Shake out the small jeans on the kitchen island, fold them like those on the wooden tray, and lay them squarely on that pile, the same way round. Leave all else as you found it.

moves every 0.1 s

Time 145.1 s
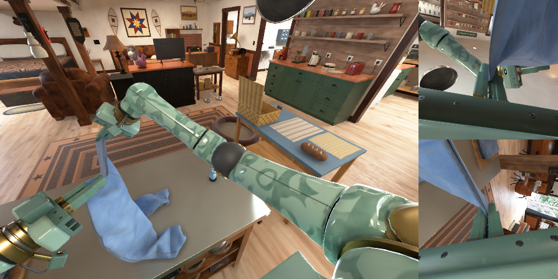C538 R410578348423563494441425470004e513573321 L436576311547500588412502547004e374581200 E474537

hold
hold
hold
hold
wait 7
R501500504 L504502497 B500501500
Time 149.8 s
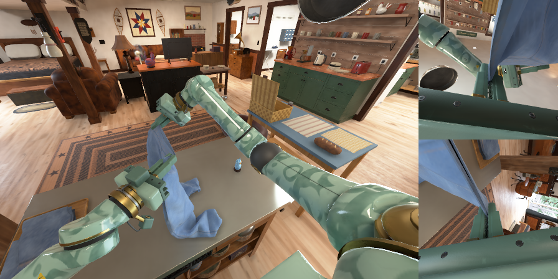C538 R449579367423564494441425470004e541579330 L475576329547500588412502547004e398602236 E474537

R517500510 L520501504 B501518500
R517500510 L519501505 B500518500
R517500510 L520501504 B500518500
R518499509501501500500 L520501503 B500518500
R517499509 L520501504 B500518500
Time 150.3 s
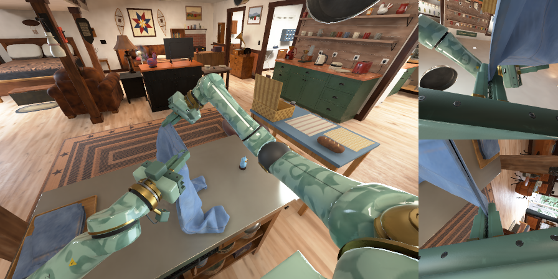C538 R457579371423564494441425470004e546580330 L482576333547500588412503547004e405604242 E474537

R517500510 L520501505 B500519500
R516500510 L520501504 B500518500
R517500510 L519502504 B500518500
R517500509 L520501504 B501518500
R517500509 L521501504e517501511 B501518500
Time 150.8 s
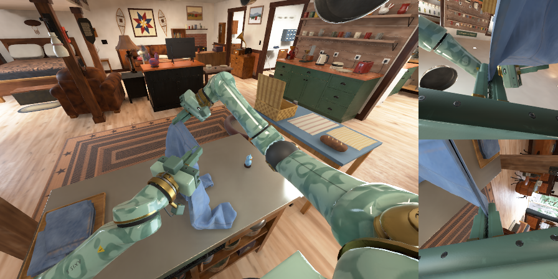C538 R466579375423564494440425470004e552579331 L492576337547500588412502547004e413605248 E474537

R516500509 L519501504 B500518500
R516500509 L519501504 B500518500
R517500509 L519501503 B500517500
R515500509 L519501503 B500516500
R515500509 L519501504 B500516501
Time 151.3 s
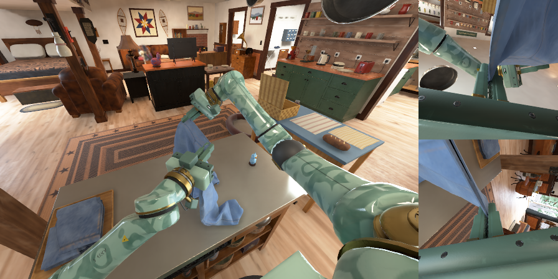C538 R475579379423564494440425470004e557578331 L500576341547500588412503547004e422606253 E474537

R516500509 L519501504 B500517500
R514500508 L517501503 B500516500
R514499508 L517501502 B500516500
R514499508 L518501503 B501515500
R514500508 L517501503 B501515500
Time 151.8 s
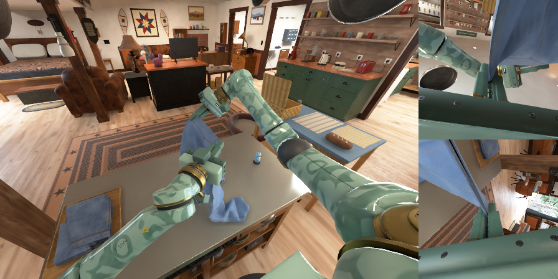C538 R482579383423564494440425470004e561577332 L508576345547500588412503547004e429605257 E474537

R514500508 L517501503 B500515500
R513499507 L516501502 B500514500
R512499506 L516500501 B500513500
R512500506 L515501502 B500513500
R512500507 L515501502 B500513500
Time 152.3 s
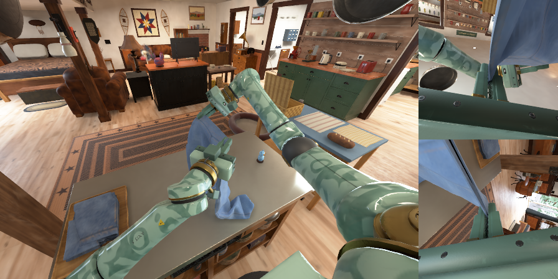C538 R489579386423564494441425470004e564576332 L514576348547500588412503547004e435604259 E474537

R511500507 L514501502e512498505 B500512500
R510499506 L514500501 B500511500
R510500505 L514501501 B500511500
R510499505 L513500501 B500511500
R508500506 L512501501 B500510500
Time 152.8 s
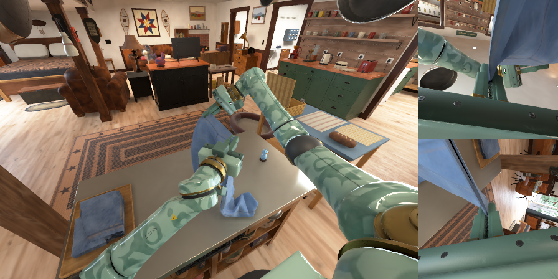C538 R493579388423564494441425470004e565575331 L519576350547500588412503547004e440604260 E474537

R507499505 L511501500 B500509500
R508499505 L511501500 B501509500
R508499504 L512500499 B501508500
R506499504 L510500499 B500507500
R505500504 L509501499 B500506501
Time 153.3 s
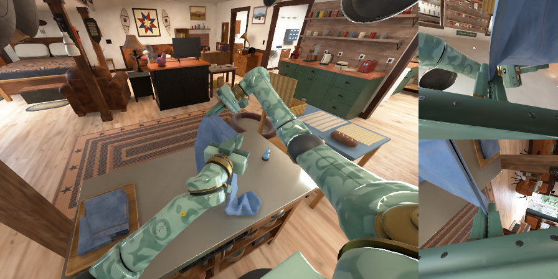C538 R498579390423564494440425471004e567574332 L523576352547500588412503547004e444602262 E474537

R505499503 L509501499 B500506500
R504499503 L509500499 B500506500
R504500503 L508500498 B500505500
R503500502 L506501497 B500504500
R503500502 L506501498 B500503500
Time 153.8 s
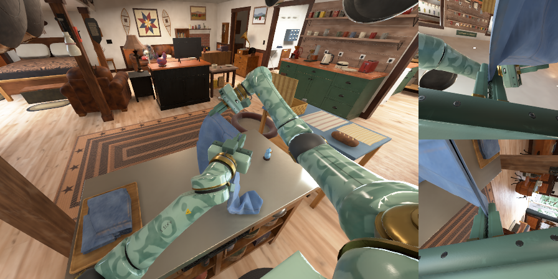C538 R500579391423564494440425470004e568573332 L525576353547500588412503547004e446602263 E474537

R502499502 L506501498
R501499502 L505500497 B500501500
R501500502 L505501497
B500501500
hold
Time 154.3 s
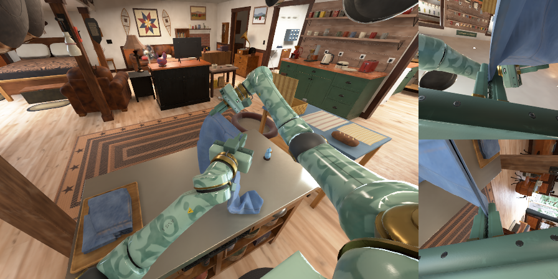C538 R501579391423564494440425471004e567573332 L526576353547500588412503547004e447601263 E474537

hold
hold
hold
R500501499 L500501499500500500500
R500500499 L500500499
hold
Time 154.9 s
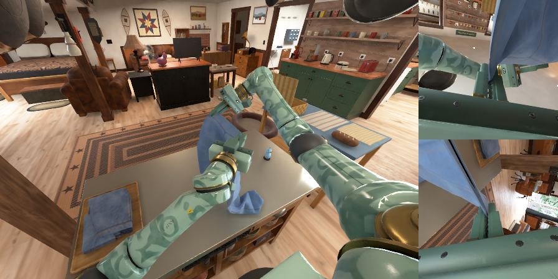C538 R501579391423564494440425471004e568573332 L526576354546500589411502546004e447601263 E474537

Re499498503 Le500500504
Re499500504 Le500503506
R500500500e499502504 Le500505508
Re499502505 Le500505509
Re499503505 L501499498e500507509
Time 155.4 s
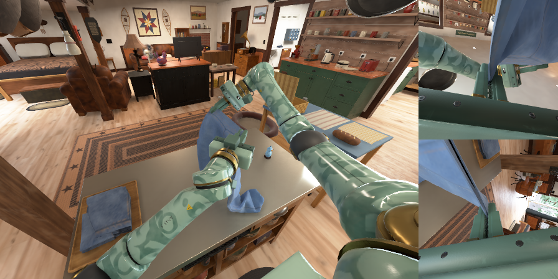C538 R501575391423564494440425471004e568571332 L526572353546500589411502546004e447600264 E474537

Re498504506 Le500508510
R500498499e498505506 Le501509511
Re498505506 L502499498e502509512
Re498505507 Le502510512
Re497505507 Le503510512
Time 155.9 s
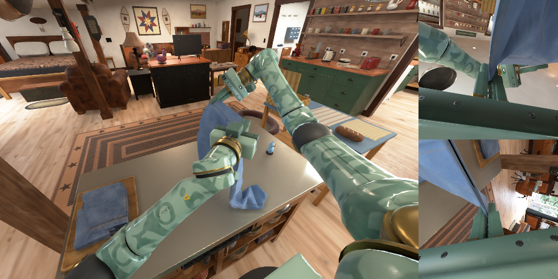C538 R501564390423564495440425470004e568565334 L526561352546500589411502546004e448595268 E474537

Re497504506 Le503510511
R500499499500500501500e497504506 Le503509511
Re498504506 L501500497e503508511
Re497504506 Le504509511
R500500500500500500500e497502505 L502500498e505508510
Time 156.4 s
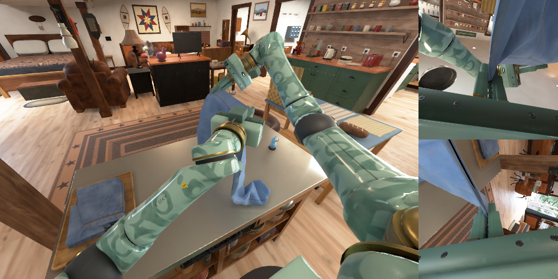C538 R502553388423563494441425470004e568559335 L527550350546500589411503546004e450591270 E474537

R500500499e497501505 Le505505509
Re497500504 Le504504507
Re497499503 L501500497e503502506
R500501499 Le502501504
R500501500 L501501498
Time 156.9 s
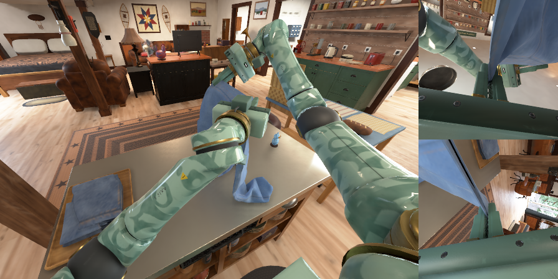C538 R503547387423563494441425471004e568555335 L528544349546500589411503546004e452588272 E474537

hold
hold
hold
hold
hold
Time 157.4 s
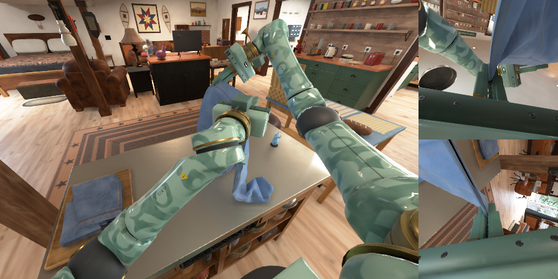C538 R503546387423563494441425470004e568555335 L528544349546500589411503546004e452588272 E474537

hold
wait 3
R492508496501500498500 L493509494499500500500e490501501
R484516492502500496500 L485517490499499500500e479505499
R479521490502500495500 L481520488499499499500e477510495
R479521490502500495500 L480520489498499499500e481513492
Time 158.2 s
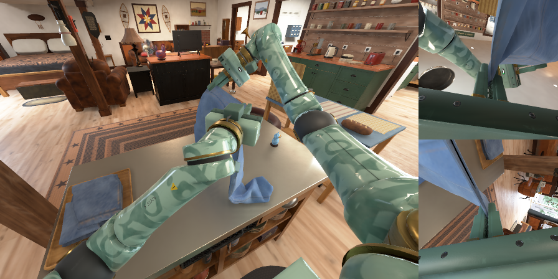C538 R498551384426567496438428469004e567558334 L522548346545500590411503545004e445591270 E474537

R480521490503500495500 L482521489
R481520490503500495500 L482521489498499499500
R480520491502501494500 L481520488
R480521491502501494500 L481520488498499499500
R479521490503500495500 L481521489498498499500
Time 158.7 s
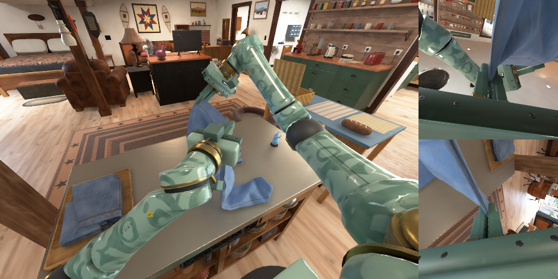C538 R487562379432574499431436466004e563564334 L512558341542502591410505542004e436599263 E474537

R480521490503500495500 L481521489
R481520491502500495500 L482521488498499500500
R480521491502500495500 L481521488498499499500
R480520491503500495500 L481521489498499499500e487512482
R480521491503501495500 L481521489498499499500
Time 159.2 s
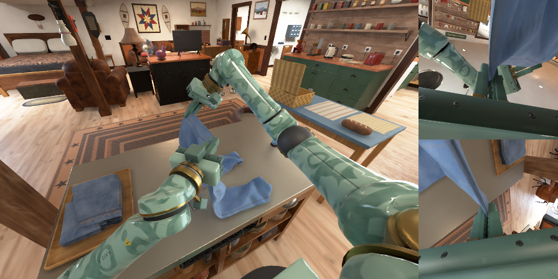C538 R477572374439579502426444463004e558569333 L501568336539504592408507539004e428606254 E474537

R480521491503501495500 L481521488498498499500
R480520491503500495500 L481520489e490512479
R481519492503500494500 L482520489498498499500
R483519492503501494500 L483519490497498499500
R483518493503501495500 L483518490497497499500
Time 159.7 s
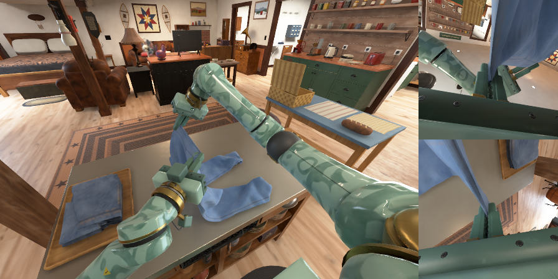C538 R468581370446584506421452461004e551572332 L492577332536506593407509535004e422612243 E474537

R483518493503501495500 L484518490497497499500
R483519492504500495500 L483518490497497499500
R484518493504500495500 L483517490497497499500
R483518493503500495500 L483518490497497498500
R483518493503501494500 L483518491497497498500
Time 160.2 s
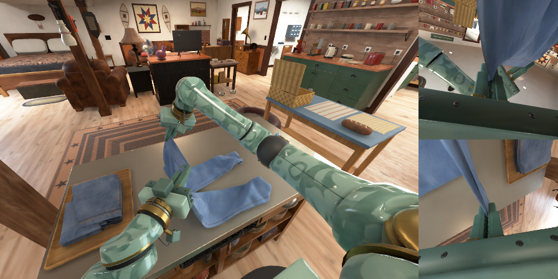C538 R459591365454588511417462459004e543575331 L482586327530510595405512529004e416615233 E474537

R483518493504501494500 L483518491497497499500
R483518493504501495500 L483517490497497499500
R483518492504500495500 L483518490497497499500
R484518492504500495500 L483518490497497499500
R483518493503501495500 L483518491497497499500
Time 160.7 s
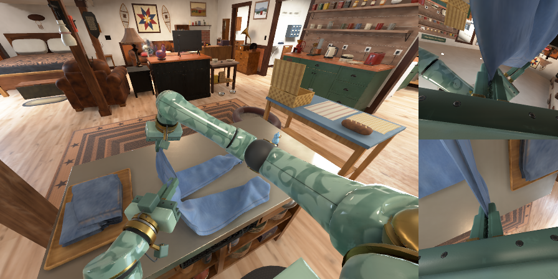C538 R450600361463591517414473457004e535577328 L473595322525514596404514523004e411616223 E474537

R483518493503501495500 L483518491497497499500e495501481
R484518493504501494500 L483518491497497499500
R484518493504500494500 L483517490497497498500
R483517493504500495500 L483516490497496498500
R483516493504500495500 L483515491497495498500
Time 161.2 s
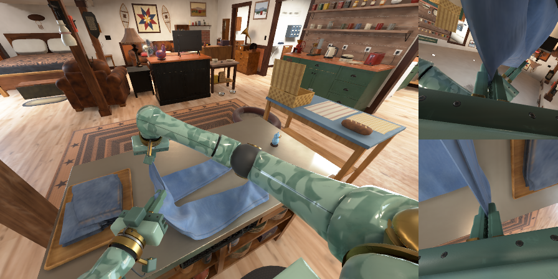C538 R441609356472593522412484456004e525577324 L463603318520517596403517517004e408616212 E474537

R484515493504501495500 L483514491497495498500
R484515493504501495500 L483514491496496498500
R484515493504500495500 L483514491496496498500
R484515493504500495500 L483514491497495498500
R484516493504500495500 L483514491497495497500
